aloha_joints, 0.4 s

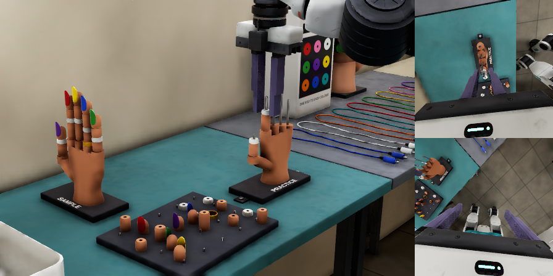R joints 116 5 -85 88 116 -98 86, 370 45 348, 0 0 -100, -1 -100 0, 128. L joints -50 123 40 98 -71 73 -9, 460 376 180, 0 0 -100, -61 -79 0, 29. Torso joints 375. Camera -824 390 553, 94 8 -32, 8 -100 0
[-0.879, 2.141, 0.691, 1.704, -1.244, 1.271, -0.162, 0.23, 2.021, 0.090, -1.477, 1.529, 2.016, -1.711, 1.500, 1.00, 0.375]

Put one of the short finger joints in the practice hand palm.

[-0.803, 2.119, 0.691, 1.718, -1.225, 1.340, -0.171, 0.23, 2.021, 0.090, -1.477, 1.529, 2.016, -1.711, 1.500, 1.00, 0.375]
